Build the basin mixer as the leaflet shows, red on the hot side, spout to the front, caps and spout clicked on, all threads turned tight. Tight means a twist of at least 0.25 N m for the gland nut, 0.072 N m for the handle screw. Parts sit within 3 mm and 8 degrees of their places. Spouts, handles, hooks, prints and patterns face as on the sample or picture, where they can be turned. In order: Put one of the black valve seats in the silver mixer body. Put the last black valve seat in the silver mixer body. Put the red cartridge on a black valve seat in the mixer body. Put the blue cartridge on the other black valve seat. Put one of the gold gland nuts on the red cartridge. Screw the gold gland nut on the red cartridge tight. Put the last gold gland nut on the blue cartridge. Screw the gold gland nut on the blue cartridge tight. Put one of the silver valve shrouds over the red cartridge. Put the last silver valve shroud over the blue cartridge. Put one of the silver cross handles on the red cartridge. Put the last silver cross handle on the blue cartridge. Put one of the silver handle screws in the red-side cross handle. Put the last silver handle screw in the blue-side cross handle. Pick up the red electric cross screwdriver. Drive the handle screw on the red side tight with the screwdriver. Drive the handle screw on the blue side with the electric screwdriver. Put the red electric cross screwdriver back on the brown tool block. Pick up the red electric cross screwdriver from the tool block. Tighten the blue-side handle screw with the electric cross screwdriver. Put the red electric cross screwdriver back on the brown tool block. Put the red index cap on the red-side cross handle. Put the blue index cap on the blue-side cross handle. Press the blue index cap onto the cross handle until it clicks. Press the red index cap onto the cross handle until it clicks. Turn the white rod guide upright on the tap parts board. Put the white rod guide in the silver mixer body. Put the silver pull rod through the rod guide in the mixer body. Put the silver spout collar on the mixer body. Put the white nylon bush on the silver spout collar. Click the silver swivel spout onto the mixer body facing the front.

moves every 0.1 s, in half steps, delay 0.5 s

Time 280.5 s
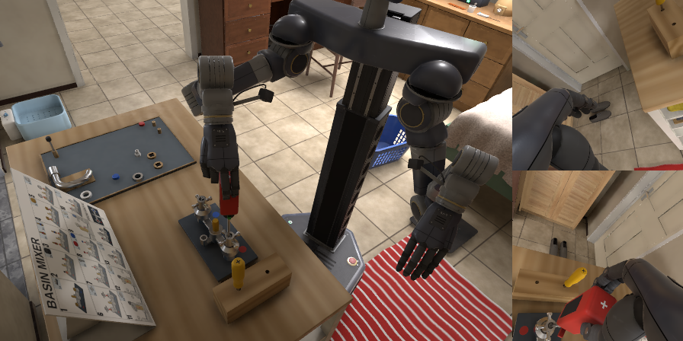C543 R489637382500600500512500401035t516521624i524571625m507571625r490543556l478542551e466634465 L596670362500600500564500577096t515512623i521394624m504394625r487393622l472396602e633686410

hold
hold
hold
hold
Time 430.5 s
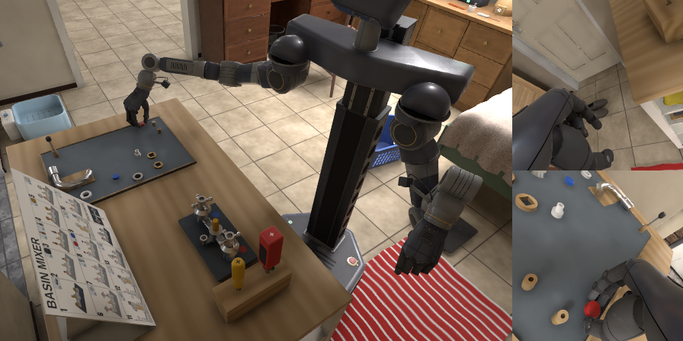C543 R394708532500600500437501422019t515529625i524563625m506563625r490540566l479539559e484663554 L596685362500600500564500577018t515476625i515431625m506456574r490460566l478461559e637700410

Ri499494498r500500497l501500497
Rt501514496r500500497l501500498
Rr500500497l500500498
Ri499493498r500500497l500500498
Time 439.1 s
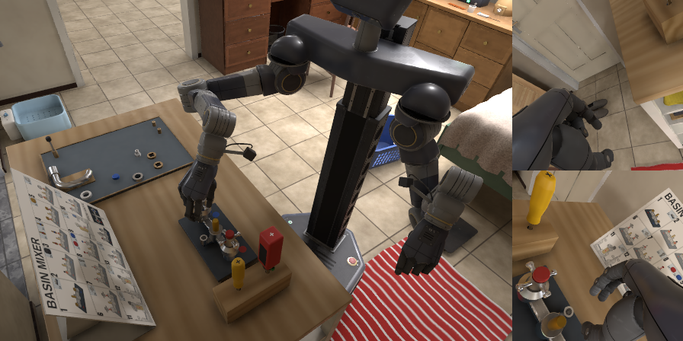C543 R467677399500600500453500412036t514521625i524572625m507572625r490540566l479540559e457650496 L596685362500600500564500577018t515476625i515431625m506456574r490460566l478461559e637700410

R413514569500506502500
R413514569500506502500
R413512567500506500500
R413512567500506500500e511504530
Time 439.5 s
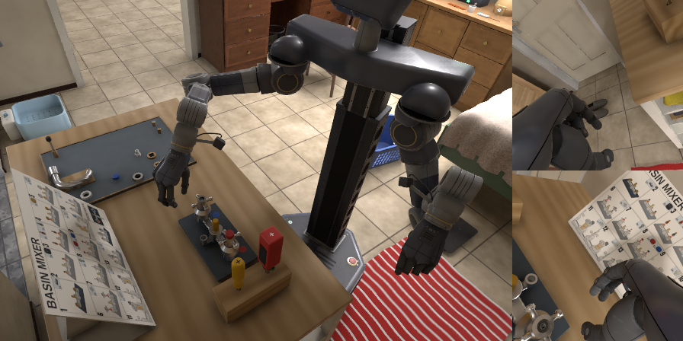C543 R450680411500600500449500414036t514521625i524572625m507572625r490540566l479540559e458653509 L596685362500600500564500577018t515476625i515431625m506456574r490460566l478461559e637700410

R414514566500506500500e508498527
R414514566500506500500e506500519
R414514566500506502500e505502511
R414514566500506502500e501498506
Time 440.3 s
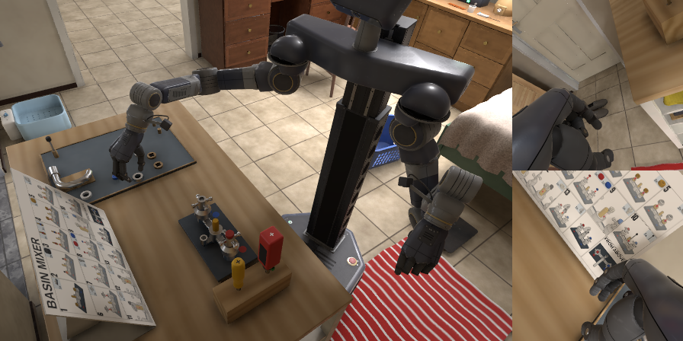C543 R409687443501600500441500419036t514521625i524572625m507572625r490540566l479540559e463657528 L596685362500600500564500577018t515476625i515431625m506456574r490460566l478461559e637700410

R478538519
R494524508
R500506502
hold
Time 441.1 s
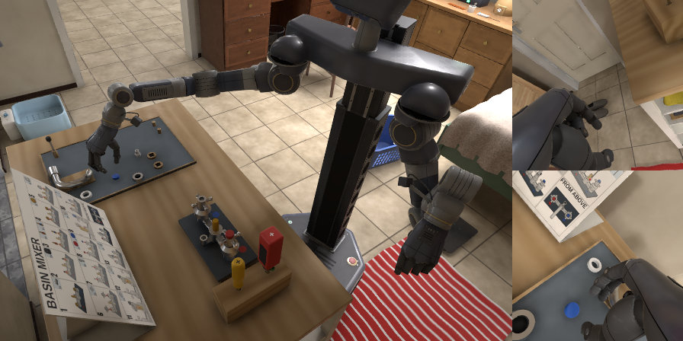C543 R386698460500600500438500422036t514521625i524572625m507572625r490540566l479540559e463658525 L596685362500600500564500577018t515476625i515431625m506456574r490460566l478461559e637700410

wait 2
R502498500
hold
R504500499
R509512494
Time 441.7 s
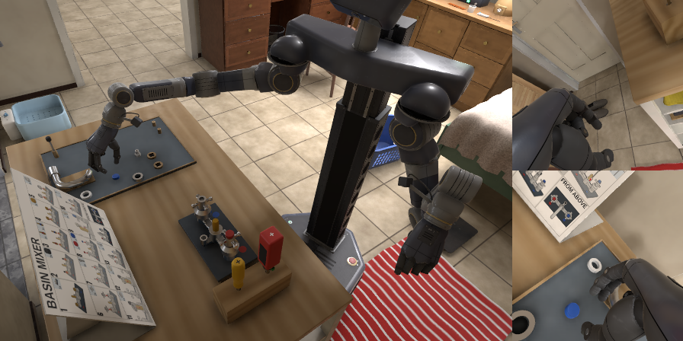C543 R386698459500600500438500422036t514521625i524572625m507572625r490540566l479540559e463658526 L596685362500600500564500577018t515476625i515431625m506456574r490460566l478461559e637700410

R516526490498502500500
R516534490
R511538495
R505532497e503510497
R502522500
R502510500
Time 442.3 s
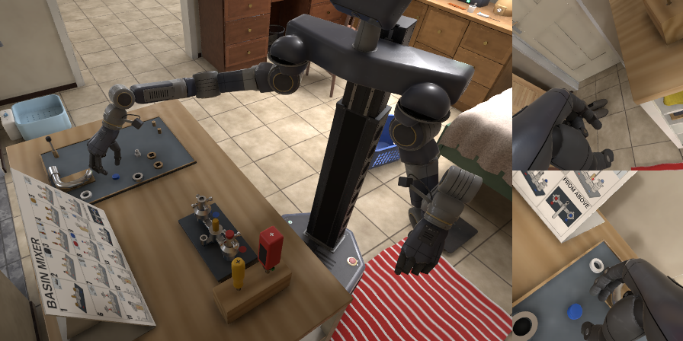C543 R388701458500600500437500422036t514521625i524572625m507572625r490540566l479540559e464660526 L596685362500600500564500577018t515476625i515431625m506456574r490460566l478461559e637700410

hold
Rt501500500
Rt501506500i500495500m500495500
hold
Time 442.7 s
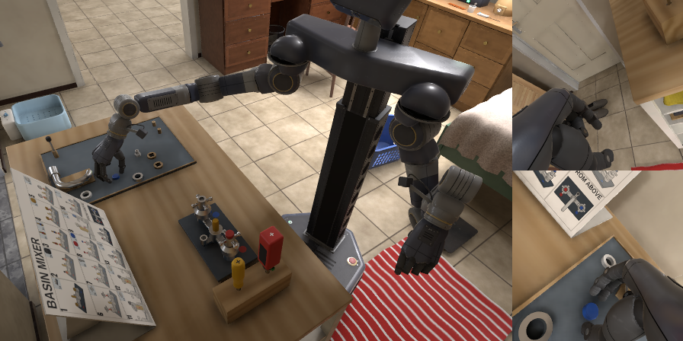C543 R389708457500600500437500422036t514521625i524572625m507572625r490540566l479540559e465663526 L596685362500600500564500577018t515476625i515431625m506456574r490460566l478461559e637700410

Ri500495500m500495500
Rt501506500i500494500m500494500
Rt501506500i500495500m500495500
Rt501506500i500494500m500494500
Rt500507500i500494500m500494500
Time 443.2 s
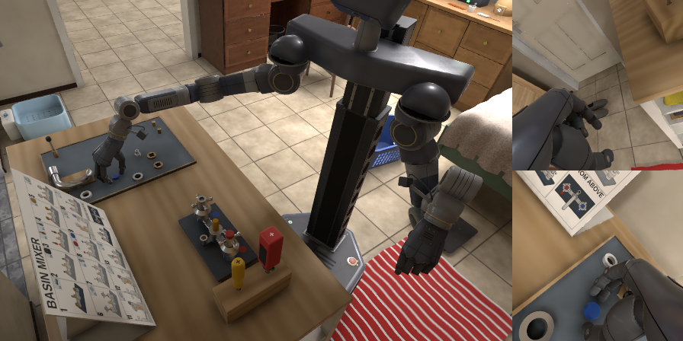C543 R389708457500600500437500422032t514522625i524570626m507570626r490540566l479540559e465663525 L596685362500600500564500577018t515476625i515431625m506456574r490460566l478461559e637700410

Rt500508499i500494500m500494500
Rt500503499i500494500m500499500
Rt501509498i499498499m500497498
Rt501514496i499496498m499495497r500501498l500500498
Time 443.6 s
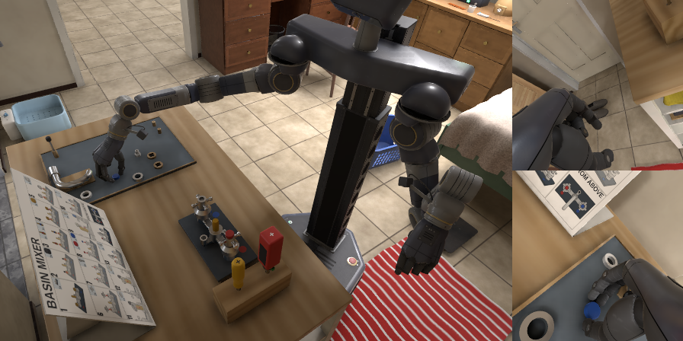C543 R389708457500600500437500422021t515527625i524563626m507563626r490540566l479540559e465663525 L596685362500600500564500577018t515476625i515431625m506456574r490460566l478461559e637700410

Rt502519495i498495497m499493497r500500497
Rt502518495r500500497l501500497
Rt502516495r500500497
Ri499493498r500500497l501501498
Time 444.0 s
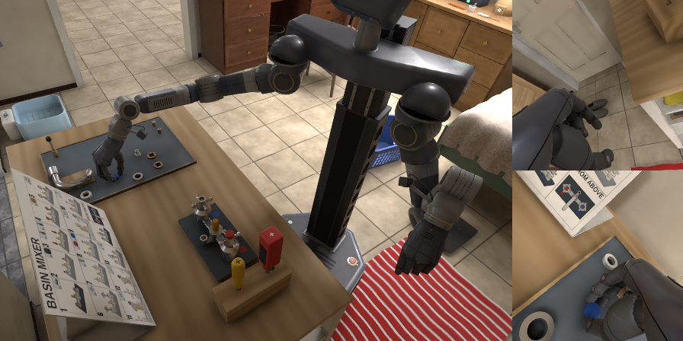C543 R389708457500600500437500422016t515528625i524558626m507560626r490540566l479540559e465663525 L596685362500600500564500577018t515476625i515431625m506456574r490460566l478461559e637700410

Rm500493497r500500497l500500498
hold
R502500502t501515496r500500497l500500498
R502486502
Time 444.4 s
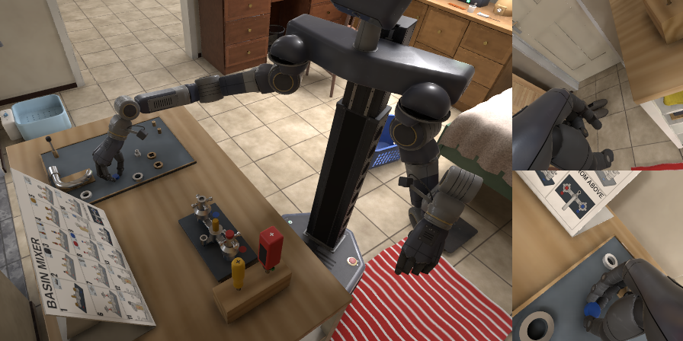C543 R389708457500600500437500422014t515530625i523559625m506559626r490540563l479540557e465663525 L596685362500600500564500577018t515476625i515431625m506456574r490460566l478461559e637700410

R506470499
R519452492r500501498l500501498
R535446484
R557448471e500486516
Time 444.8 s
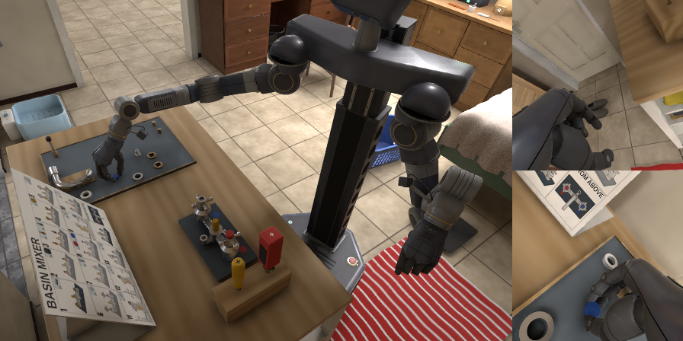C543 R389708457500600500437500422014t515530625i524559626m506560626r490540560l479540554e465664526 L596685362500600500564500577018t515476625i515431625m506456574r490460566l478461559e637700410

R575458459500502500500r499502499l500501499e502490516
R588464452e502496510
R589466451e500498502
R591468451e497496495
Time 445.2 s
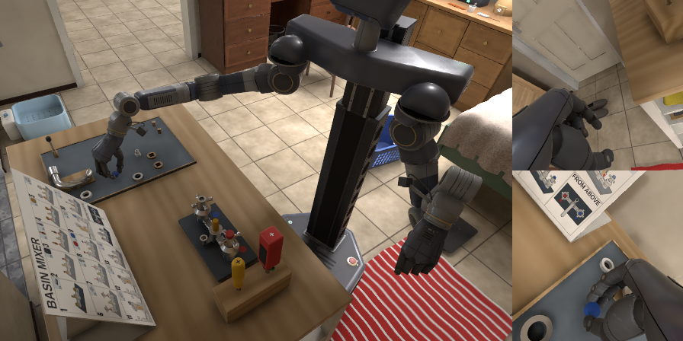C543 R392701456500600500437500422014t515530625i524559626m506560626r490541557l479541552e465661527 L596685362500600500564500577018t515476625i515431625m506456574r490460566l478461559e637700410

R591470449e491490488
R589468449500502500500
R589468451
R591468451
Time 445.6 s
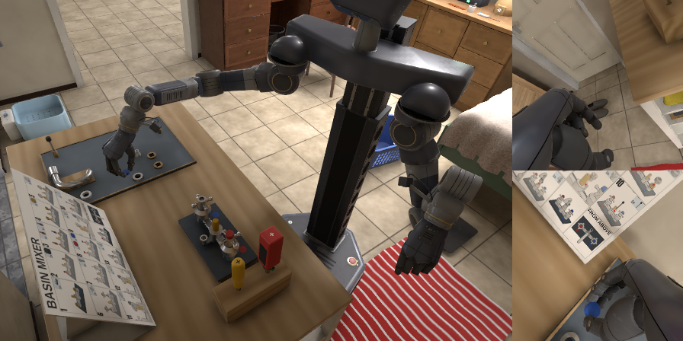C543 R408692446499600499436499423014t515530625i524559626m506560626r490542556l478542551e466660530 L596685362500600500564500577018t515476625i515431625m506456574r490460566l478461559e637700410

R591468451e481480459
R591468451500502498500e479474451
R589470451e479476443
R589472451e481478435
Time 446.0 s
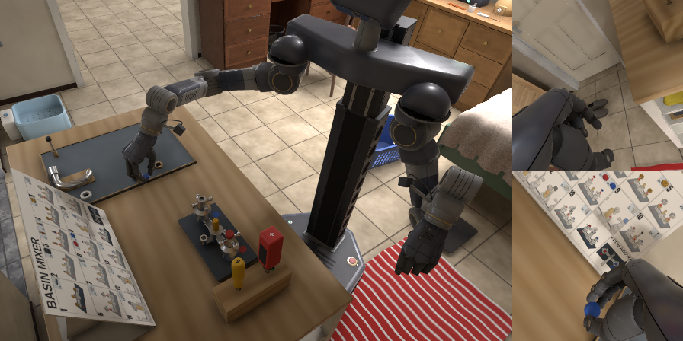C543 R427686435499600500435499424014t515530625i524559626m506560626r490542556l478542551e464658527 L596685362500600500564500577018t515476625i515431625m506456574r490460566l478461559e637700410

R586476452e485478432
R575488459e490486439
R562504468e497494443
R541518481e501504467
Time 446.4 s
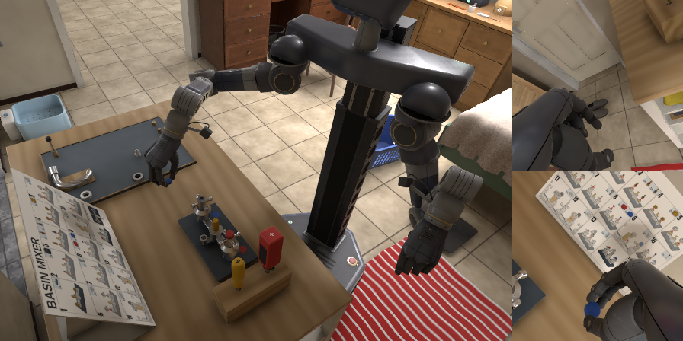C543 R447679424499600499435499424014t515530625i524559626m506560626r490542556l478542551e459654517 L596685362500600500564500577018t515476625i515431625m506456574r490460566l478461559e637700410

R519526492
R506518499
hold
hold
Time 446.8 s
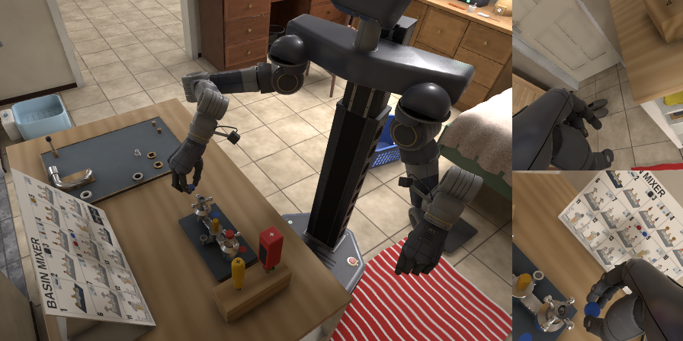C543 R464676414500600499435499424014t515530625i524559626m506560626r490542556l478542551e457651504 L596685362500600500564500577018t515476625i515431625m506456574r490460566l478461559e637700410

hold
hold
R500500502
R499500504
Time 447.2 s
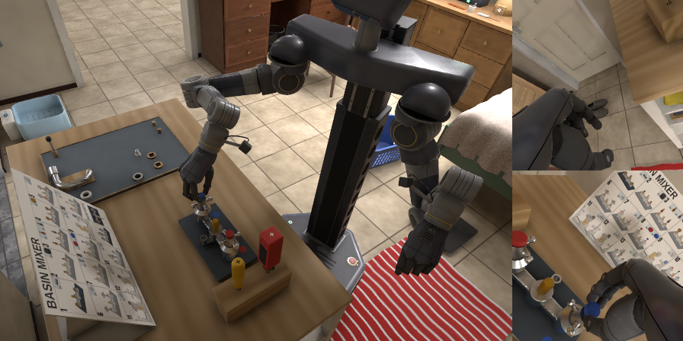C543 R468680412500600499435499424014t515530625i524559626m506560626r490542556l478542551e457652502 L596685362500600500564500577018t515476625i515431625m506456574r490460566l478461559e637700410

hold
R500500502
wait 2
R501502504
R501506506t500515496i498492497
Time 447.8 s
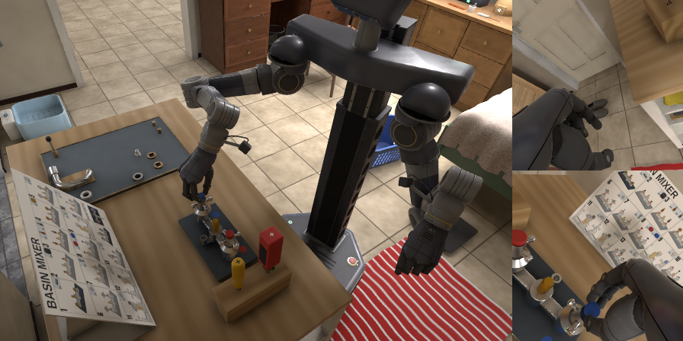C543 R467680412500600499435499424014t515530625i524559626m506560626r490542556l478542551e457653503 L596685362500600500564500577018t515476625i515431625m506456574r490460566l478461559e637700410

hold
R502504502
R502506502
R502506502t501511497i499495498m500495497
R500504502t500504499i500498499m500498499
Rt500499500i500501500m500501500
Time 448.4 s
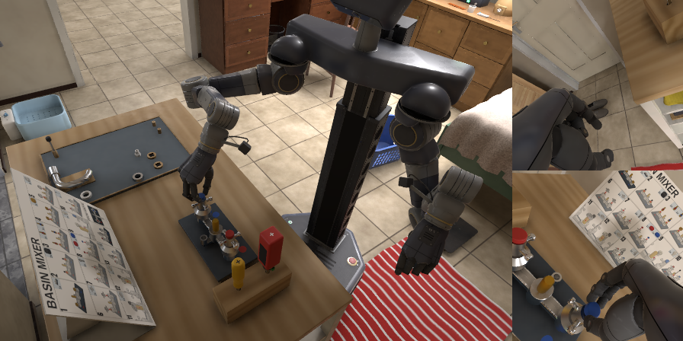C543 R467681413500600500435500424014t514530625i523559625m506560626r490542556l478542551e458653503 L596685362500600500564500577018t515476625i515431625m506456574r490460566l478461559e637700410

Rt500498500i500502500m500503501
Rt500498500i500504500m500504501
Rt500497499i500505500m500505500
Rt501495499i500509500m500508500r500500503l500498504
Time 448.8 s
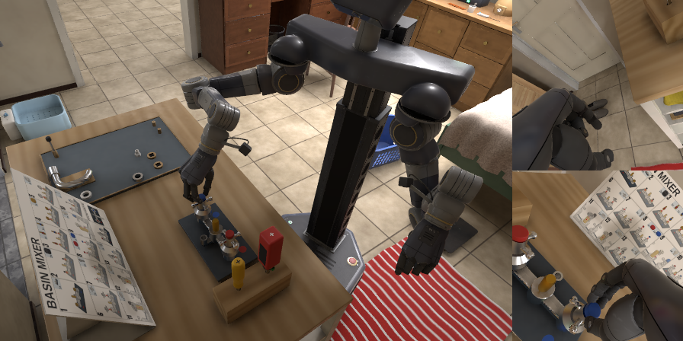C543 R468682412500600499435499424014t514529625i523558625m506559625r490542556l478542551e458654504 L596685362500600500564500577018t515476625i515431625m506456574r490460566l478461559e637700410

Rt501497500m500506500r500499504l500499503
Rt501499500r500498507l501498506
Rt501501500r500499504l501500503
Rr500501503l500500503
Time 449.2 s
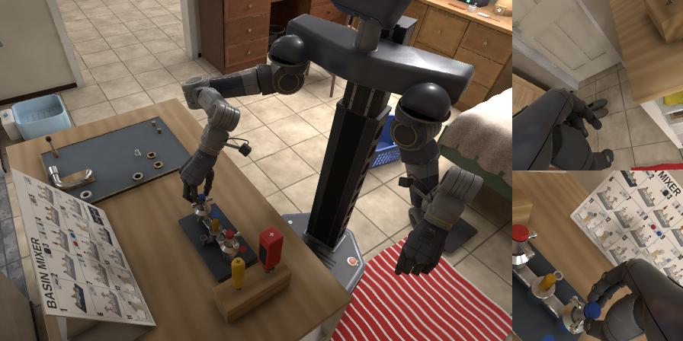C543 R468682412500600499435499424021t513526625i523561625m506563626r490542556l478542551e458654504 L596685362500600500564500577018t515476625i515431625m506456574r490460566l478461559e637700410

Rr500500502l500500502
Rr500500502
hold
Rr500500501l501500501
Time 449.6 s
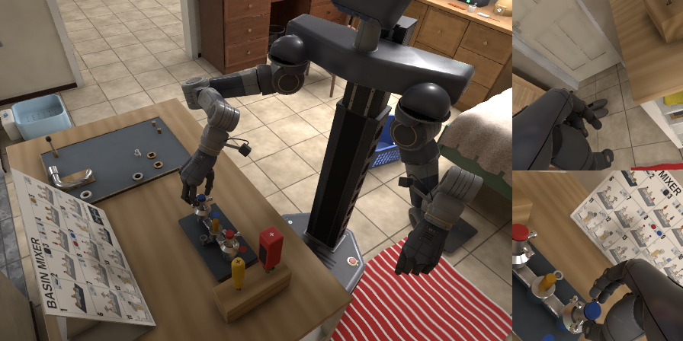C543 R468682413500600499435499424031t514523624i523569625m506569626r490541562l478540556e458654504 L596685362500600500564500577018t515476625i515431625m506456574r490460566l478461559e637700410

R500496502r500499501
R500486502
R500476502r500499501l500499501
R502480502
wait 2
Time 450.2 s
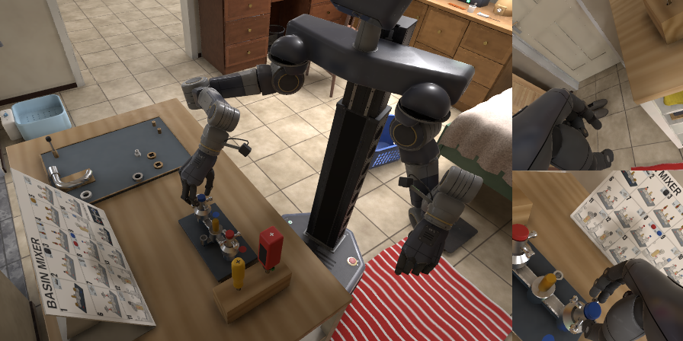C543 R468682413500600499435499424030t515524624i523570625m506569626r490541565l479540559e458654504 L596685362500600500564500577018t515476625i515431625m506456574r490460566l478461559e637700410

hold
Rt504502500i501504501m500501500
Rt528515498i502519501m500512503r500500505l501500501
Rt547535485i503545493m500542502r498510535l500500514
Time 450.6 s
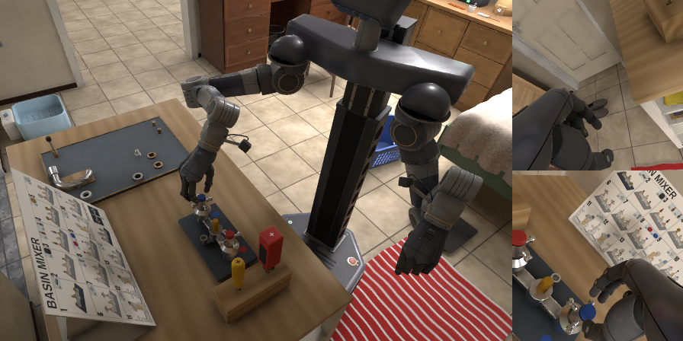C543 R468679413500600499435499424030t515524624i523570625m506569626r490540566l478539560e457653503 L596685362500600500564500577018t515476625i515431625m506456574r490460566l478461559e637700410

Rt547552469i502563475m499561492r494552554l492523540
Rt521560457i501550474m498566475r493596530l482564537
Rt494549461i500524483r494588500l478580509
Rt485528479i500509491m499520484r499550482l487560486
Rt492508495i499500500m500504496l497521488
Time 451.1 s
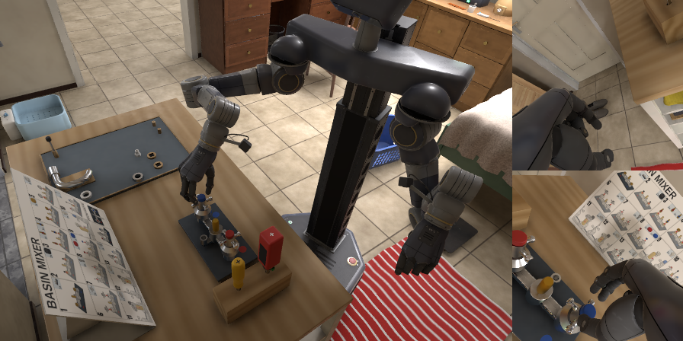C543 R468679413500600499435499424036t543537622i525591626m506585629r490539577l479538563e457653503 L596685362500600500564500577018t515476625i515431625m506456574r490460566l478461559e637700410

Rt497494506i493479517m499478515r501494504l501505496
Rt494479512i490444529m499430519r502457516l503481512
Rt483465511i493419521m501401486r505414497l511440509
Rt472456502i498431507m502421457r506416461l517423481
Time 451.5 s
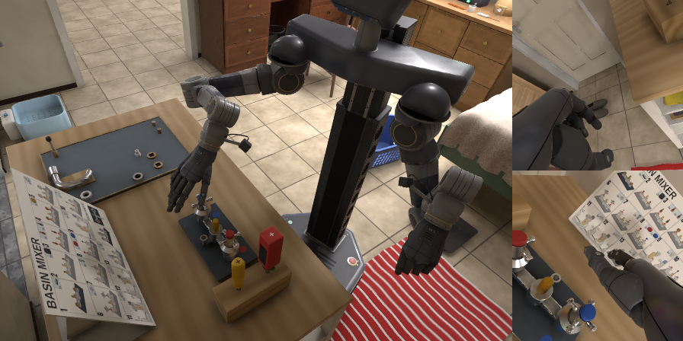C543 R468679413500600499435499424029t561601575i527639601m505650605r482636606l458615592e457653503 L596685362500600500564500577018t515476625i515431625m506456574r490460566l478461559e637700410

Rt472463494i500461497m503463456r505449451l514444459
Rt481477494i500486497l509480466
Rt489488497i500494498m500498493l503498486
Rt495497497i500497499m500500495r500500494l501500495
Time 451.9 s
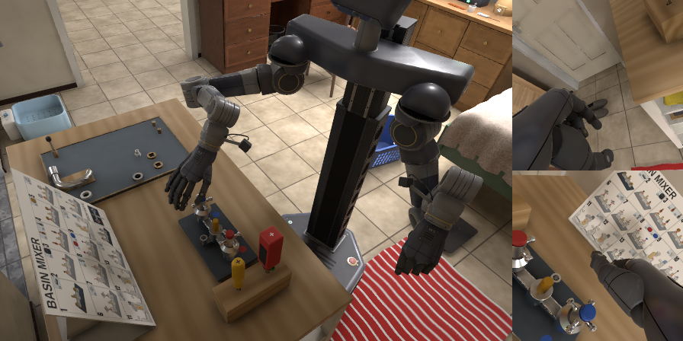C543 R468679413500600499435499424000t551583587i517589628m503580622r485591620l463594602e457653503 L596685362500600500564500577018t515476625i515431625m506456574r490460566l478461559e637700410

R500488502498500502500t497498499i500498499l500500496
R500470502495500505500t499499498
R501466506488498511500
R502478510479496517500t500500499i500498500e502502534
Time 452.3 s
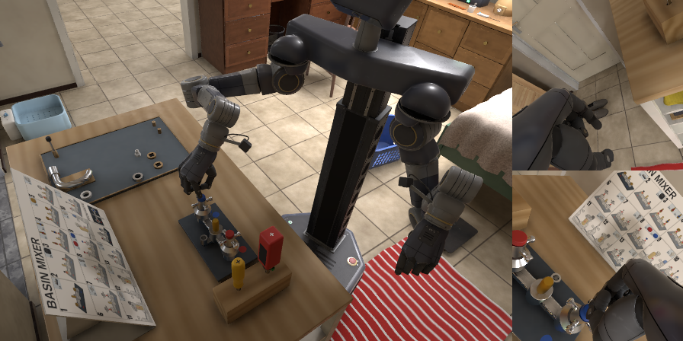C543 R468679413500600499435499424000t524546582i517550625m506543578r490540571l477539564e457653503 L596685362500600500564500577018t515476625i515431625m506456574r490460566l478461559e637700410

R503498512478496519500e508518537
R502520508485498514500e509530533
R501524504491498506500i500501500
R502514502
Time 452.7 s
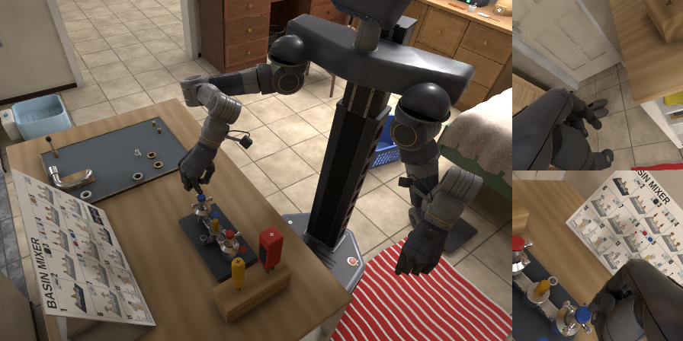C543 R467674413495600495435493424000t521544580i517548624m506544574r490540567l477539560e457651504 L596685362500600500564500577018t515476625i515431625m506456574r490460566l478461559e637700410

hold
hold
hold
R500504502
